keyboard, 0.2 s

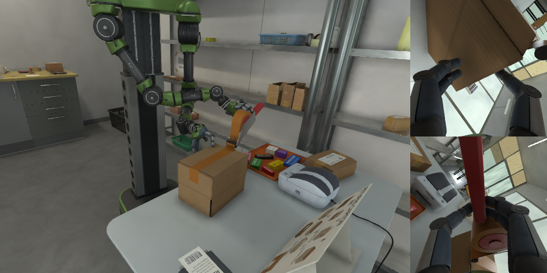R 246 345 1126, 69 4 -72, -27 -91 -31, 15, tips 0 -16 145, 12 16 146, -12 17 145. L 22 489 1004, 31 41 -86, 76 -65 -3, 60, tips 0 39 145, 12 -38 147, -12 -38 147. Base. Camera 666, 1 39 92, 100 -4 0

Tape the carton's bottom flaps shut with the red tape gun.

R> f3 x15 L> x15
